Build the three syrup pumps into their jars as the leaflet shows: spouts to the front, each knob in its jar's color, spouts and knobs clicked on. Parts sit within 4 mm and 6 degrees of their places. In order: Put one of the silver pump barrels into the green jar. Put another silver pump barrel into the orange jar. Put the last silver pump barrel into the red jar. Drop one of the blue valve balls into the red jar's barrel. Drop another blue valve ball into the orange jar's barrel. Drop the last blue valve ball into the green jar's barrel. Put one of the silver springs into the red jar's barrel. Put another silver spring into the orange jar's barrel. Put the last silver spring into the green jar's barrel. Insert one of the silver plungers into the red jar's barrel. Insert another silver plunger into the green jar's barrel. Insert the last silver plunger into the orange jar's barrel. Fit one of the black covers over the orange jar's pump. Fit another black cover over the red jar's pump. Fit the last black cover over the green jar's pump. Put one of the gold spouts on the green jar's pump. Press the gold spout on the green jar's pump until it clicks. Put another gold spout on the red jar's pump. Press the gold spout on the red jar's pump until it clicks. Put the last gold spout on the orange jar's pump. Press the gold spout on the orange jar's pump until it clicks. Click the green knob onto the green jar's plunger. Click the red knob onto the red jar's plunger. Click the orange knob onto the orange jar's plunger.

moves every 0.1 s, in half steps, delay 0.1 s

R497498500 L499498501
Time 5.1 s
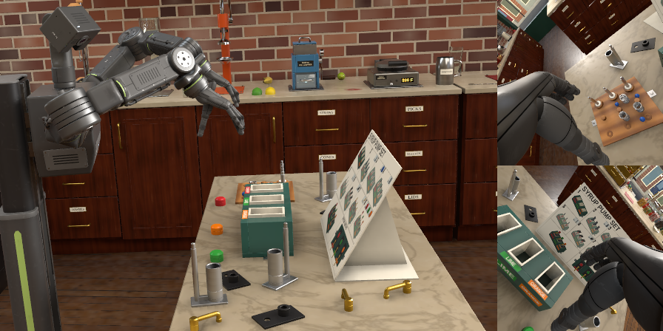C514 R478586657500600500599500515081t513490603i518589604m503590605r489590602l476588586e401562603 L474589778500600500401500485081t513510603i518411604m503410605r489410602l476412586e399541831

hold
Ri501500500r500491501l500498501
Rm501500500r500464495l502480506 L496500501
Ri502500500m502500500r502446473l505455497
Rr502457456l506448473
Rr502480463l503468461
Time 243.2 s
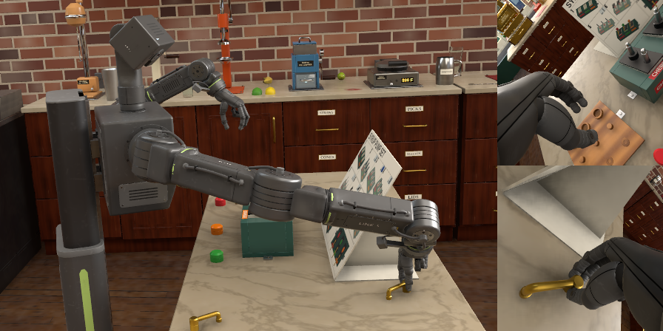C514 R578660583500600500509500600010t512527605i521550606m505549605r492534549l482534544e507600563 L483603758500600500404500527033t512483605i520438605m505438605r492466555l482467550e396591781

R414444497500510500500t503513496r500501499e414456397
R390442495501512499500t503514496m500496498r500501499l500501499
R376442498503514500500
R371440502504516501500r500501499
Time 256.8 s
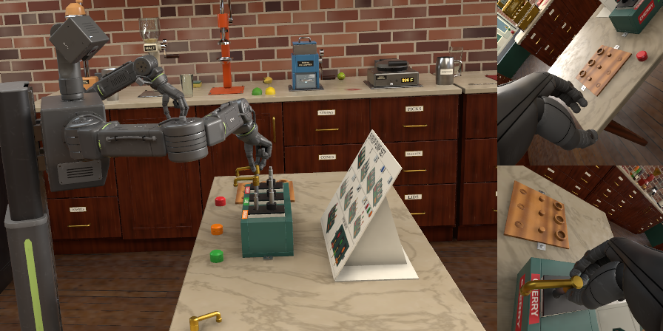C514 R499625713500600500560500580013t512526605i520552605m505551606r491535549l482534544e459583624 L431603815501600500404500526033t512483605i520438605m505438605r492466555l482467550e344591838

Rt500498500i500503500m500503500
Rt501495500i500506500m500507500r500500501l500500501
Rt501495500r500500503l500499502
Ri500503500r500499503l501498503
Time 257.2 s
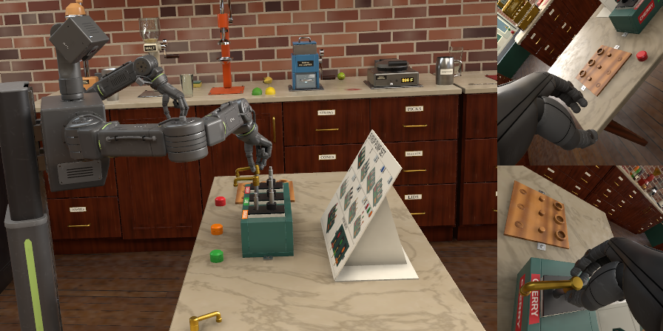C514 R499625713500600500560500580020t512523605i520556605m505555606r491534549l482534544e459583624 L431603815500600500404500526033t512483605i520438605m505438605r492466555l482467550e344591838

Rr500499503
Rr500499502l501499502
Rr500500502
Rl500500501
Rr500500502l500500501
Rl500500501
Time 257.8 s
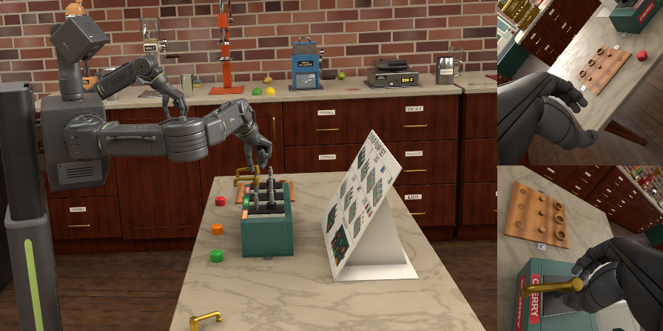C514 R499625713500600500560500580027t513520605i520559605m505559606r492533555l482532549e459583624 L431603815500600500404500526033t512483605i520438605m505438605r492466555l482467550e344591838

Rr500500501
Rr500501501
Rl500501501
hold
R497492497
R497478497
R501468501
R507466510
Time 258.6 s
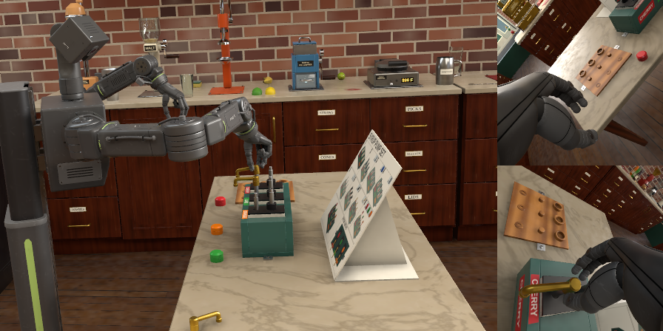C514 R499623713500600500560500580027t513520605i520559605m505559606r492534556l482533550e459583624 L431603815500600500404500526033t512483605i520438605m505438605r492466555l482467550e344591838

R512474519
R517486523
R514494520
R508498511
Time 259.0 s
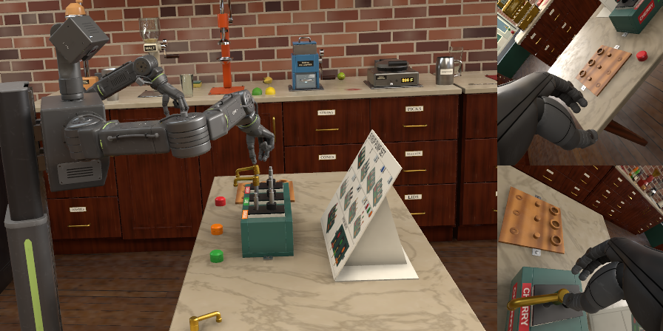C514 R502619716500600500560500580027t513520605i520559605m505559606r492534556l482533550e460581627 L431603815501600500404500526033t512483605i520438605m505438605r492466555l482467550e344591838

hold
hold
R499500499
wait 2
R499504499
